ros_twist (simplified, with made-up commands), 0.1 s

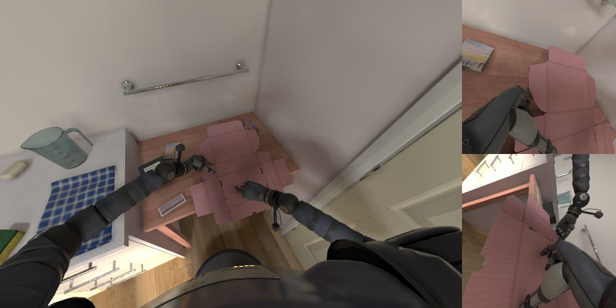R 421 -143 14, 64 1 -76, 23 95 21, 71, tips 17 -16 122, 14 98 125, 6 44 74, -10 40 67, -22 39 60. L 546 12 81, -8 -87 -49, -92 -13 37, 72, tips 15 12 123, 14 -107 123, 6 -44 74, -10 -40 66, -22 -38 60. Base. Head -10 52. Camera 121 -12 691, 61 -11 -79, -17 -98 0

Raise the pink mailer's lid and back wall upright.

right_twist: {linear: {x: 0.000, y: 0.000, z: 0.000}, angular: {x: 0.00, y: 0.00, z: 0.00}}
right_gripper: {position: 0.056}
right_thumb: {thumb_x: 0.000, thumb_y: 0.000, thumb_z: 0.000}
right_index: {index_x: 0.000, index_y: 0.000, index_z: 0.000}
right_middle: {middle_x: 0.000, middle_y: 0.000, middle_z: 0.000}
right_ring: {ring_x: 0.000, ring_y: 0.000, ring_z: 0.000}
right_little: {little_x: 0.000, little_y: 0.000, little_z: 0.000}
left_twist: {linear: {x: 0.000, y: -0.019, z: 0.007}, angular: {x: 0.00, y: 0.00, z: 0.00}}
left_gripper: {position: 0.071}
left_thumb: {thumb_x: 0.000, thumb_y: 0.000, thumb_z: 0.000}
left_index: {index_x: 0.000, index_y: 0.000, index_z: 0.000}
left_middle: {middle_x: 0.000, middle_y: 0.000, middle_z: 0.000}
left_ring: {ring_x: 0.000, ring_y: 0.000, ring_z: 0.000}
left_little: {little_x: 0.000, little_y: 0.000, little_z: 0.000}
cmd_vel: {linear: {x: 0.000, y: 0.000}, angular: {z: 0.00}}
head: {pan: 0.00, tilt: 0.00}
